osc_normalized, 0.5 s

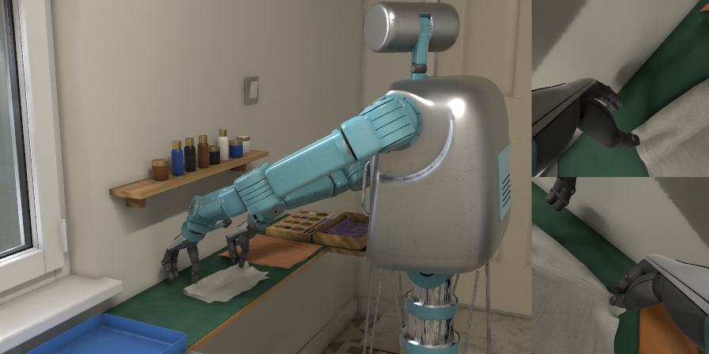R 566 -23 34, 0 0 -100, 98 -18 0, 0, tips 15 39 125, 22 52 126, 4 51 126. L 631 161 44, -6 1 -100, -99 14 6, 59, tips 15 -10 125, 21 -84 125, 4 -84 125. Base. Camera -347 1523 678, 46 -86 -21, -88 -47 -1

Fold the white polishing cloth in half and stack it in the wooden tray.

[0.000, 0.000, 0.000, 0.000, 0.000, 0.000, 1.00, 0.000, 0.000, 0.000, 0.000, 0.000, 0.000, 0.000, 0.000, 0.000, -0.050, -0.015, 0.065, -0.022, -0.088, -0.043, -0.24, 0.000, 0.000, 0.000, 0.000, 0.000, 0.000, 0.000, 0.000, 0.000, 0.000, 0.000, 0.000]
